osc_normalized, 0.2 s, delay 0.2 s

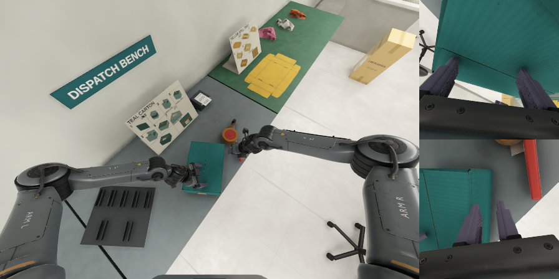R 507 -130 161, 17 31 -94, 11 -95 -29, 27. L 379 42 152, 16 -51 -85, 96 29 0, 94. Base. Head 0 64. Camera 222 0 917, 44 0 -90, 0 -100 0

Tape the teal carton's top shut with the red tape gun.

[0.250, -0.124, -0.181, -0.170, -0.135, 0.023, -0.24, 0.000, 0.000, 0.000, 0.000, 0.000, 0.000, -1.00, 0.000, 0.000, 0.000, 0.000, 0.000]
